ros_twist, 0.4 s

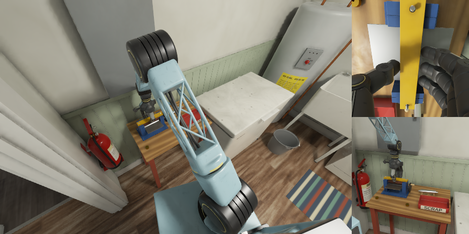R 733 189 135, 0 0 -100, 95 31 0, 35, tips 0 -30 176, 30 27 178, 0 28 178, -30 27 178. Camera 16 183 916, 64 -18 -75, -27 -96 0

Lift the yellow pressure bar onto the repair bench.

twist: {linear: {x: 0.000, y: 0.000, z: 0.000}, angular: {x: 0.00, y: 0.00, z: 0.00}}
gripper: {position: 0.029}
thumb: {thumb_x: 0.000, thumb_y: -0.006, thumb_z: 0.000}
index: {index_x: 0.000, index_y: 0.001, index_z: -0.001}
middle: {middle_x: 0.000, middle_y: -0.012, middle_z: 0.000}
ring: {ring_x: 0.000, ring_y: -0.011, ring_z: 0.000}
